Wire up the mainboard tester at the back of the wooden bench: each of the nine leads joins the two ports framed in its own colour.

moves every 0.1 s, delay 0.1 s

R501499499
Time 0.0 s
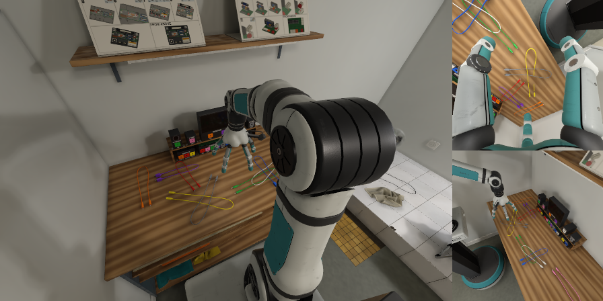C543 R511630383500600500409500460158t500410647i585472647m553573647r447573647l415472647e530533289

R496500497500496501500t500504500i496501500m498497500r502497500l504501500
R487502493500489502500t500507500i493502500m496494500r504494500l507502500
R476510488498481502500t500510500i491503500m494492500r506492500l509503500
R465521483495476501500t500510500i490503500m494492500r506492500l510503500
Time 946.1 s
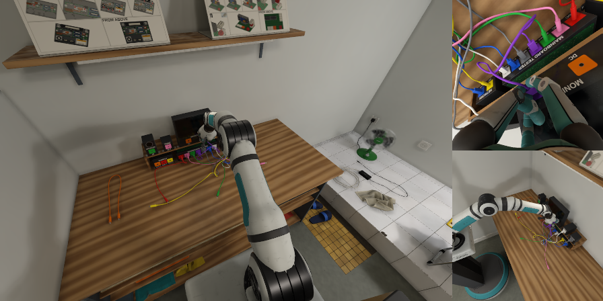C543 R466676468477588541465453581037t500528600i508496647m517516646r485524646l489498646e507580352

R497497504
R497497505
Rl502500500
R497498505r503501499l504501500
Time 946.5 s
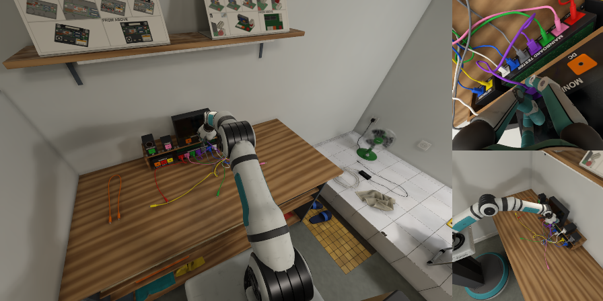C543 R466675469478588541465453581036t500528600i508495647m517515646r485523646l489496647e506581353

Rm499500500l505502500
Rm500501500r502503500l505506499
Ri497509498l505509498
Ri496509497r501504501l504513496
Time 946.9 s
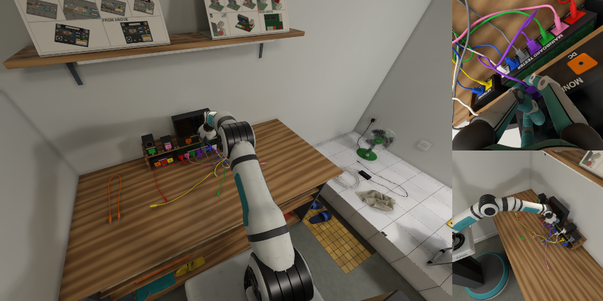C543 R466675469478588541465453581035t500528600i510493648m518515646r485521645l491493648e506582353

hold
hold
hold
Rm498499499l499500498
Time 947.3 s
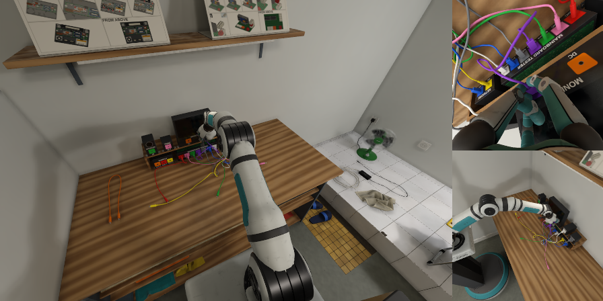C543 R466675469478588541466453581036t500528600i510496648m518516646r485521645l491497648e506581353

Rl496499499
R498497503l494499499
Ri498506498l497501498
R499496503m498499500r503506501l500503499
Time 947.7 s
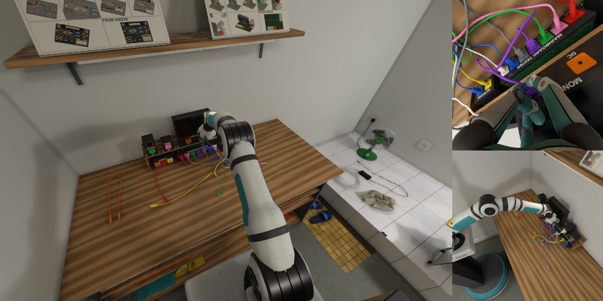C543 R465675469477588542466453581035t500528600i509495647m517515646r484520645l488495646e506581353

Rl503504500
R499495503
R499495504
R498495505l505502500
